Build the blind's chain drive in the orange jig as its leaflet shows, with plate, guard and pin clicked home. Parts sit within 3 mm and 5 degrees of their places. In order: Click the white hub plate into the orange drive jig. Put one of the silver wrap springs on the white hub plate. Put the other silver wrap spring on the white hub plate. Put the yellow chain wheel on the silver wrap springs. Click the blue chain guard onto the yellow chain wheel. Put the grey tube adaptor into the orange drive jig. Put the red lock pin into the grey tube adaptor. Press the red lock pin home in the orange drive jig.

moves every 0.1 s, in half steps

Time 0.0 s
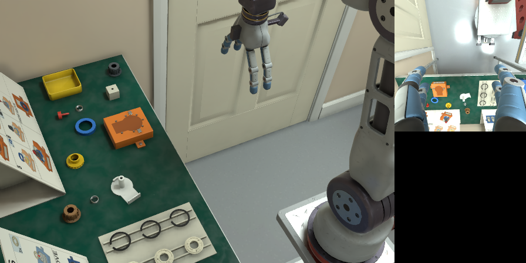C550 R544712480500600501543501410126t518426647i518574647m482574647r482426647e591609409

hold
B500500496
B500500484
B500500468
B500500452
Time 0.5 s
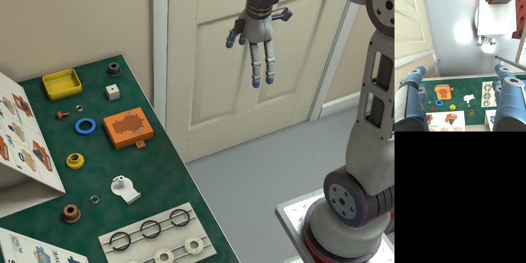C550 R548712488500600501538501407126t518426647i518574647m482574647r482426647e590609412

B500500440
B500500431
B500500427
B500500426
B500500430
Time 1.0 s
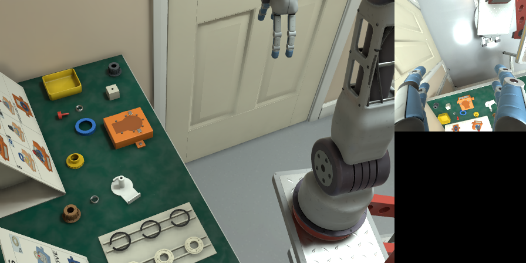C550 R568712515500600501513501401126t518426647i518574647m482574647r482426647e590609431

B500500438
B500500449
B500500463
B500500480
hold
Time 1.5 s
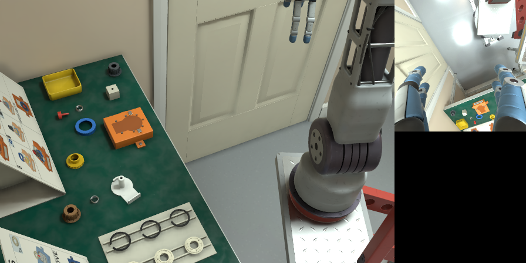C550 R582712528500600501499501400126t518426647i518574647m482574647r482426647e592609443

hold
hold
hold
hold
R484506500500498500500t500503500i500497500m500497500r500503500
R466512499500494500500t500507500i500493500m500493500r500507500
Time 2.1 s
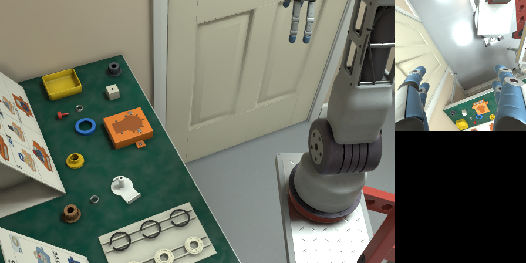C550 R581712528500600501500501400126t518427647i518573647m482573647r482427647e592610443

R438522499498490501500t500509500i500491500m500491500r500509500
R414528494500488503500t500510500i500490500m500490500r500510500
R393536488500484503500t500509500i500490500m500490500r500510500
R384538482500482503500t500507500i500490500m500490500r500510500
R380542478500482503500t500505500i500489500m500489500r500511500
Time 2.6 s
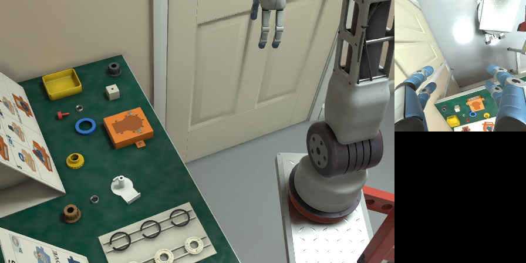C550 R558720525499600500512500401099t518442647i518557647m482557647r482443647e586611448

R382540471501482504500t500505500i500489500m500489500r500511500
R385540461501482504500t500506500i500489500m500489500r500511500
R388540456498482504500t500508500i500489500m500489500r500511500
R389540450498484504500t500508500i500489500m500489500r500511500
R391542446498484504500t500508500i500489500m500489500r500511500
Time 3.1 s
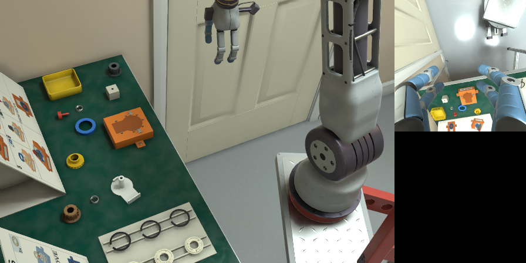C550 R528731515497600499528500404071t518453647i518540647m482540647r482460647e574614453

R393540437500482503500t500509500i500489500m500489500r500511500
R398540433500482503500t500508500i500489500m500489500r500511500
R405540425498484504500t500509500i500488500m500488500r500512500
R408540423498484504500t500510500i500494500m500494500r500506500
R410540416498482504500t500511500i500494500m500494500r500506500
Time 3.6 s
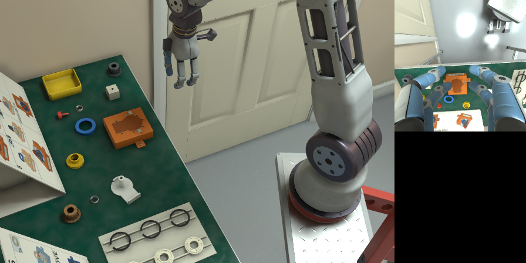C550 R502741496496600498542500409041t518467647i518524647m482524647r482476647e560618452

R415540412498482504500t500511500
R421540407498484504500t500506500
R426540403498484504500i500499499m500499499
R430540400498484504500t500503500
R435542399498484504500
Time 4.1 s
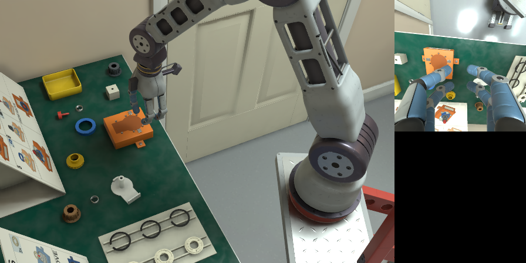C550 R482752471494600496556500417027t518477647i518521646m482521646r482479647e545623446

R442542395498484504500
R448544393498484501500
R454544394498486501500
R460546401497486502500
R475542423497490502500
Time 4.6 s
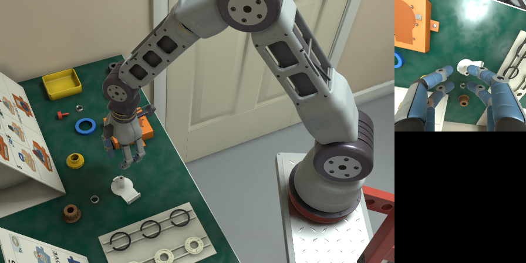C550 R469763444493600494566500425025t518479647i518521646m482521646r482479647e532629436

R485536448498494501500
R492524473498496501500
R497514490
hold
R500502500
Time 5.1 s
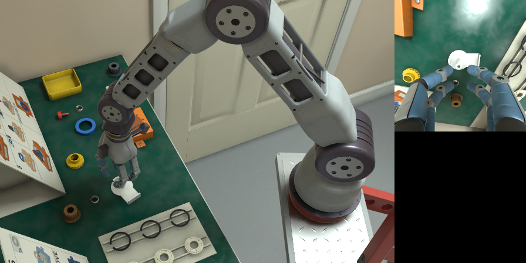C550 R467769437493600493569500427025t518479647i518521646m482521646r482479647e528632433

hold
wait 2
R497500500
R496504501
R493510498
R493518498
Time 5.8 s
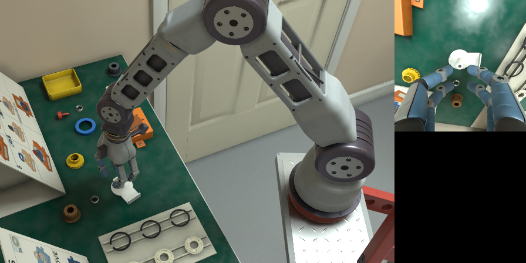C550 R466770437493599493569500427025t518479647i518521646m482521646r482479647e527633433

R495530497
R497542500
R500544500
R500540500
R500528500
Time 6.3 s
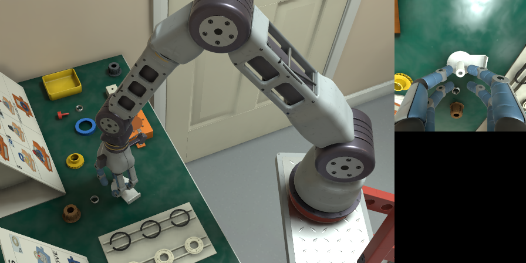C550 R465780436493599493569500428025t518479647i518521646m482521646r482479647e520639434

R500518500
hold
hold
Rt500498500
hold
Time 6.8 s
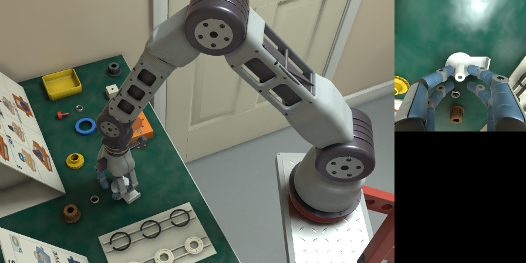C550 R465782436493599493569500427024t518481647i518521646m482521646r482479647e519640434

Rt500501500i500499500m500499500r500503499
Rt500504500i500496500m500496500r500506499
R501502502t500504500
Rt500505500i500496500m500496500r500505500
Rt500504500i500496500m500496500r500504500
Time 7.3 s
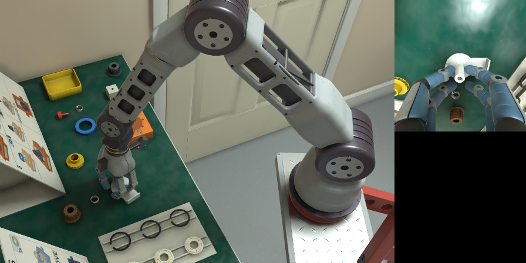C550 R465782436493599493569500427016t518484646i518517646m482517646r482485646e519640434

Rt500505500i500496500m500496500r500504500
Rt500499500i500496500m500496500r500504500
Rt500499500i500501500m500496500
Rt500504499i500497499m500498499r500502499
Rt500509497i500490496m500492497r500508496
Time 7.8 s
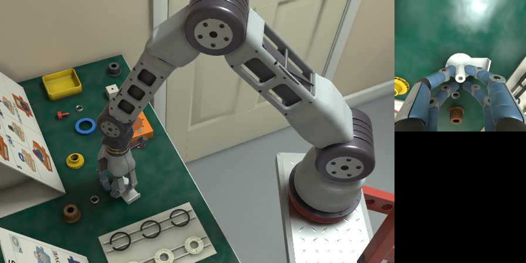C550 R465782436493599493569500427014t518486647i518516647m482512646r482490646e519640434

Rt500513495i500483493m500487494r500514493
Rt500513495i500481492m500486494r500514494
R500498500t500513495i500481492
R500492503500504500500i500481492
R500482510500510500500
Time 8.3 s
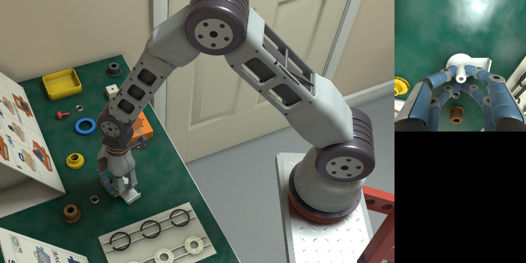C550 R465782437493599493568500427010t518488647i518515646m482507644r482495644e519640434

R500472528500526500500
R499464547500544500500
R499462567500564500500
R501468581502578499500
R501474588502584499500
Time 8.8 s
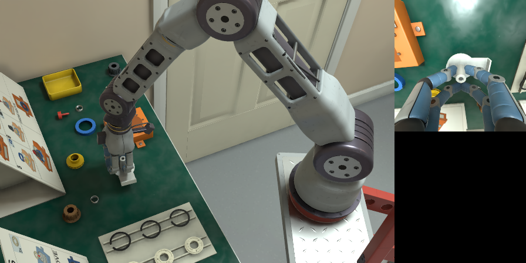C550 R465773450491599497530500405010t518488647i518515646m482507644r482496644e525635440

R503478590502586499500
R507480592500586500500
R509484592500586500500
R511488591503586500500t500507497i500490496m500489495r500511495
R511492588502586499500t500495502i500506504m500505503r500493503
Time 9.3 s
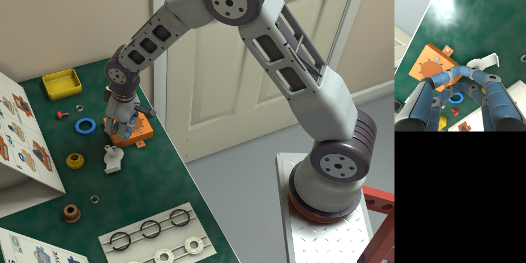C550 R466769474491600504455500411000t518495644i518505643m482506644r482496644e529635449

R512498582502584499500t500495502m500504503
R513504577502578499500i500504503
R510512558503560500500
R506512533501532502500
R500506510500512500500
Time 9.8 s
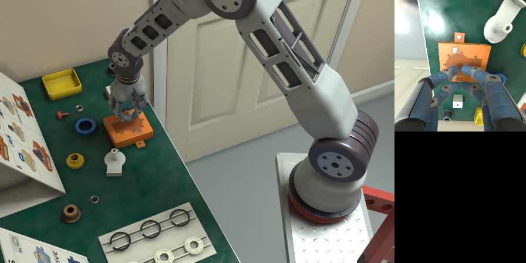C550 R469770491495600509413500450003t518490646i518510647m482510647r482490646e529638457

hold
R499500498
hold
R499496498500496500500t500496501i500504500m500504500r500496501
R497490492500490500500t500492501i500507500m500508500r500493501
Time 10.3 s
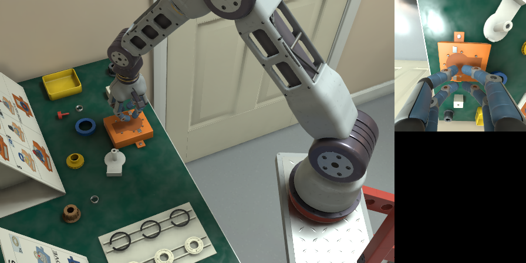C550 R469769491495600508414500450007t518488647i518512647m482512647r482488647e529638457

R492482483500476500500t500490500i500510500m500510500r500490500
R485476471500458500500i500508500m500508500
R478476459500440500500
R476482450500428500500
R474488444498422501500
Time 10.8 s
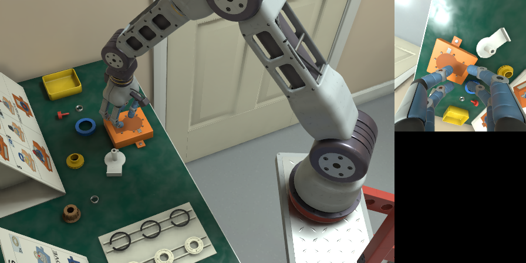C550 R464764481492600506446500416025t518479646i518521647m482521647r482480646e530635452

R475492443498420501500
R477498442500420500500
R478502441500418500500
R480508442499420498500
R483514447497426500500
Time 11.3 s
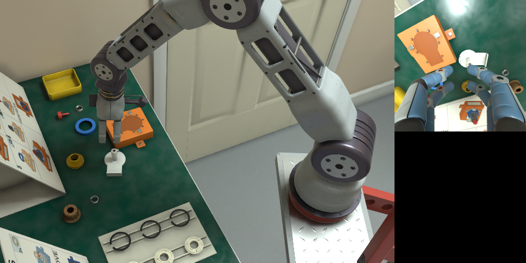C550 R458765466491600499515500401025t518479646i518521647m482521647r482479646e528635446

R487520454498438501500
R492524468500454500500
R495522481500474500500
R497516492500488500500
R499508498
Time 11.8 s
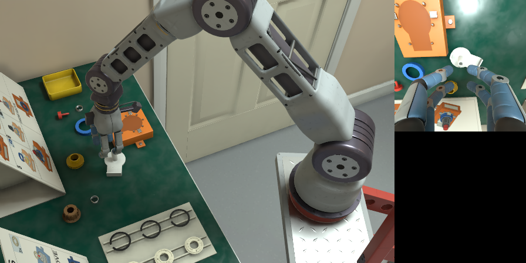C550 R457770460491600496544500410025t518479646i518521647m482521647r482479646e524638444

hold
hold
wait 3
R502502499
R503508498
R503524498
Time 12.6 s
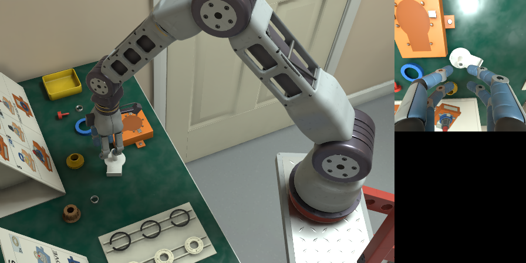C550 R457771460491600496543500410025t518479646i518521647m482521647r482479646e523638444

R504538499
R502546499
R502546499
R500536500
R500522500
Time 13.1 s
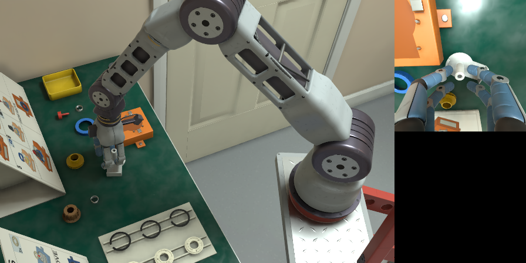C550 R457781459492600496543500410025t518479646i518521647m482521647r482479646e518644446

R500510500
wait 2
Rt500498501
Rt500500501i500498500m500498500r500501500
Rt500504500i500495500m500495500r500505500
Rt500505500i500495500m500495500
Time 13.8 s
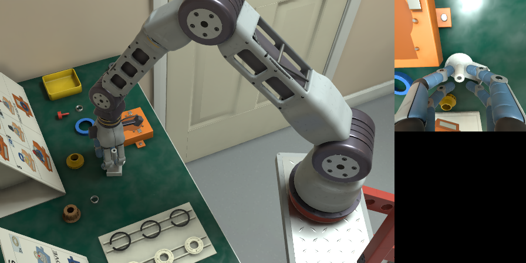C550 R457782459491600496543500410019t518482647i518518647m482518647r482482646e518645446

Rt500505500i500495500m500495500r500505500
Rt500505500i500495500m500495500r500505500
Rt500505500i500495500m500495500r500505500
Rt500499500i500499500m500495500r500505500
Rt500505498i500492497m500494498r500505498
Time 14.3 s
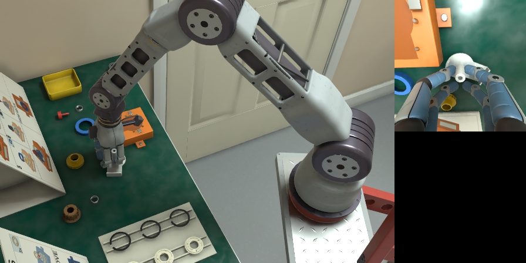C550 R457782459491600496543500410013t518485647i518515647m482511647r482489646e518645446

R500500500t500510495i500485493m500489494r500510494
Rt500514494i500481491m500485492r500514492
R498498501m500489494r500511495
R498492501i500481492
R501484502m500490495r500510496
